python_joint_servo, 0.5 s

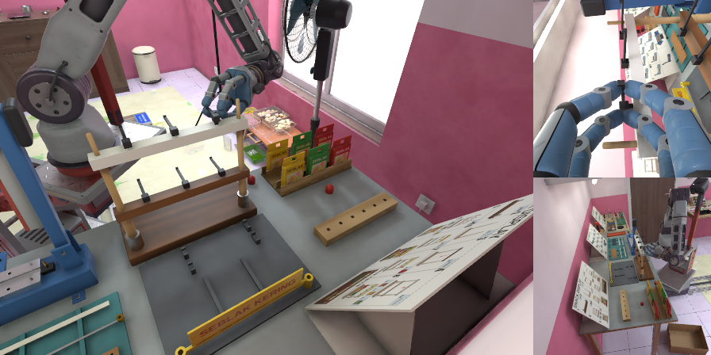R joints -35 37 114 -52 107 -21, 665 41 296, -10 -99 -2, 2 2 -100, 0, tips 18 -6 147, 18 9 147, -18 7 146, -18 -5 147. Torso joints 415. Base. Camera 946 -460 572, -24 73 -64, 95 32 1
arm.servo_j([-0.617, 0.639, 1.997, -0.912, 1.873, -0.371])
arm.gripper.move(0.000)
arm.move_thumb(0.018, -0.006, 0.147)
arm.move_index(0.018, 0.009, 0.147)
arm.move_middle(-0.018, 0.007, 0.146)
arm.move_ring(-0.018, -0.005, 0.147)
torso.move(0.415)
base.move(0.000, 0.000, 0.000)

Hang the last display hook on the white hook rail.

arm.servo_j([-0.618, 0.650, 1.999, -0.909, 1.864, -0.366])
arm.gripper.move(0.007)
arm.move_thumb(0.018, -0.011, 0.147)
arm.move_index(0.018, 0.014, 0.147)
arm.move_middle(-0.018, 0.011, 0.146)
arm.move_ring(-0.018, -0.009, 0.147)
